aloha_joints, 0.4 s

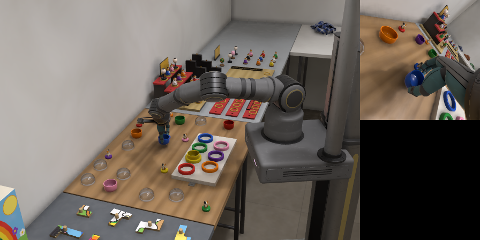R joints -17 73 -52 83 18 41 83, 487 -248 43, 0 0 -100, -23 -97 0, 41, tips 13 11 104, 18 66 105, 3 65 105. Torso joints 552. Base. Camera 455 1305 936, -2 -89 -46, -100 4 -3
[-0.299, 1.270, -0.899, 1.456, 0.315, 0.710, 1.448, 0.51, 0.013, 0.011, 0.104, 0.018, 0.066, 0.105, 0.003, 0.065, 0.105, 0.552, 0.000, 0.000, 0.000]

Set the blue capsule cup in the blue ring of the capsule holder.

[-0.393, 1.132, -0.988, 1.747, 0.335, 0.762, 1.539, 0.33, 0.014, 0.025, 0.103, 0.017, 0.056, 0.103, 0.004, 0.060, 0.104, 0.552, 0.000, 0.000, 0.000]
